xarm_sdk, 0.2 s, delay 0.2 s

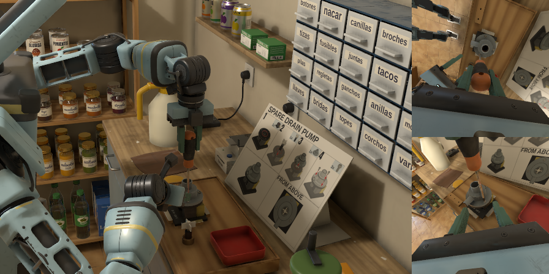R 426 -75 156, 55 65 -53, 76 -65 0, 55. L 474 -33 271, -1 1 -100, 100 7 -1, 33. Base. Camera 79 -1225 877, 32 85 -42, 94 -33 3
right.set_servo_cartesian([426.4, -75.5, 156.4, 179.5, -58.3, 50.0])
right.set_gripper_position(422)
left.set_servo_cartesian([474.3, -32.8, 270.5, -179.4, -0.4, 94.3])
left.set_gripper_position(254)
base.move(0.0, 0.0, 0.0)

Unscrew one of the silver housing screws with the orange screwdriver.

right.set_servo_cartesian([426.3, -75.6, 156.0, 179.6, -58.3, 50.0])
left.set_servo_cartesian([477.5, -35.3, 270.2, -179.8, 0.0, 41.3])
left.set_gripper_position(0)
base.move(0.0, 0.1, 0.0)
